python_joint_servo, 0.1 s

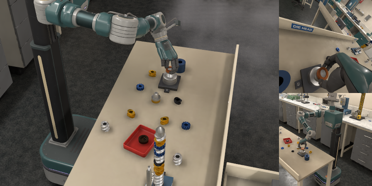R joints 91 11 -113 98 -120 92 -45, 523 21 869, 1 2 -100, 73 -68 -1, 32, tips 16 22 124, 24 70 125, 6 68 125, -10 43 56, -22 42 51. Torso joints 690. Base. Camera 852 -1352 1919, -25 72 -65, 95 32 -1
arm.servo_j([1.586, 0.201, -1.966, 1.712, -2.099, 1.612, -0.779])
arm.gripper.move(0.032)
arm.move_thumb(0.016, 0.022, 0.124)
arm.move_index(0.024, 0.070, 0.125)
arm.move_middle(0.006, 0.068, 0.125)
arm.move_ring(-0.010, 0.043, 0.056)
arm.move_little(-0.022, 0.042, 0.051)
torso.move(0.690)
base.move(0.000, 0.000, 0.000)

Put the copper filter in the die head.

arm.servo_j([1.584, 0.199, -1.968, 1.707, -2.099, 1.611, -0.780])
arm.gripper.move(0.017)
arm.move_thumb(0.016, 0.039, 0.120)
arm.move_index(0.023, 0.062, 0.123)
arm.move_middle(0.006, 0.061, 0.123)
arm.move_ring(-0.011, 0.043, 0.056)
